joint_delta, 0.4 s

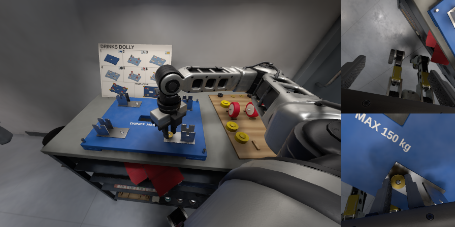R joints 78 56 -77 130 87 -97 67, 333 -193 923, 0 0 -100, 9 -100 0, 24. L joints 120 48 -89 112 118 -104 68, 359 179 1108, 0 0 -100, 0 -100 0, 110. Torso joints 379. Base. Head -34 42. Camera 109 -47 1259, 62 -42 -67, -56 -83 0

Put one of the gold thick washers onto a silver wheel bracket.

R502502477499486518499476 L500500500501500501500500 B500500500
